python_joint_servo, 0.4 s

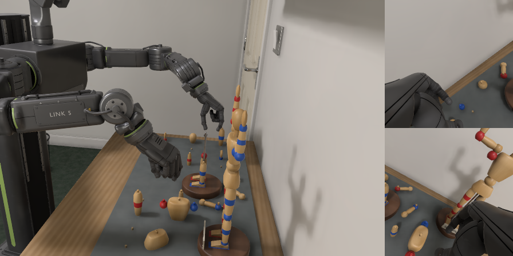R joints 89 63 -83 88 81 -59 30, 607 -331 152, 0 18 -98, 100 0 0, 16, tips 12 19 105, 12 59 105, 6 37 62, -9 34 55, -18 33 50. L joints 93 19 -90 78 61 -70 76, 647 24 145, 3 -18 -98, -99 -14 0, 17, tips 13 -19 104, 12 -60 105, 6 -37 62, -8 -33 55, -18 -33 50. Torso joints 586. Base. Camera 806 -950 538, -21 90 -38, 97 25 6
right.servo_j([1.561, 1.103, -1.454, 1.536, 1.415, -1.022, 0.527])
right.gripper.move(0.016)
right.move_thumb(0.012, 0.019, 0.105)
right.move_index(0.012, 0.059, 0.105)
right.move_middle(0.006, 0.037, 0.062)
right.move_ring(-0.009, 0.034, 0.055)
right.move_little(-0.018, 0.033, 0.050)
left.servo_j([1.630, 0.339, -1.574, 1.362, 1.063, -1.218, 1.318])
left.gripper.move(0.017)
left.move_thumb(0.013, -0.019, 0.104)
left.move_index(0.012, -0.060, 0.105)
left.move_middle(0.006, -0.037, 0.062)
left.move_ring(-0.008, -0.033, 0.055)
left.move_little(-0.018, -0.033, 0.050)
torso.move(0.586)
base.move(0.000, 0.000, 0.000)

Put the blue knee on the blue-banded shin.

right.servo_j([1.564, 1.110, -1.453, 1.550, 1.411, -1.025, 0.534])
right.move_thumb(0.013, 0.019, 0.105)
right.move_little(-0.018, 0.033, 0.049)
left.servo_j([1.633, 0.347, -1.573, 1.378, 1.061, -1.222, 1.325])
left.move_thumb(0.013, -0.020, 0.104)
left.move_little(-0.018, -0.033, 0.049)
base.move(0.004, 0.012, 0.050)
